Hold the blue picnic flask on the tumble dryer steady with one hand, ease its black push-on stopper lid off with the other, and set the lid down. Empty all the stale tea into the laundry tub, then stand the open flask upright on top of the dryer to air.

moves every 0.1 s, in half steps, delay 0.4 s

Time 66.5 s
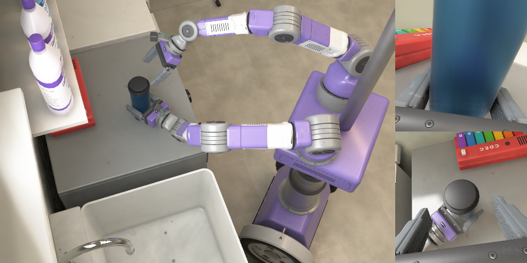C560 R466859511437575480470500595094e574793510 L450904513423511563563500577076e522840437

R462546487
R462544487
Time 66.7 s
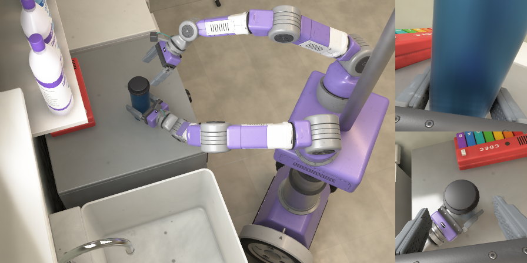C560 R466859511437575480470500595094e573794510 L450904513423511563563500577076e522840437

R466536490
R475526492
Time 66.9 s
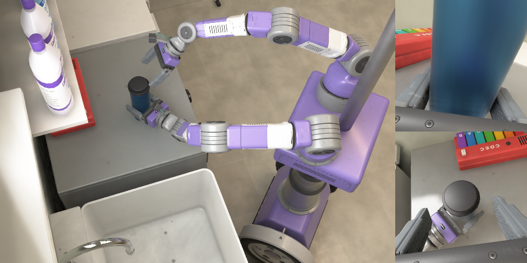C560 R462863510437575480470500596094e570799510 L450904513423511563563500578076e522840437

R484518496500500502460
R491510496500500502460
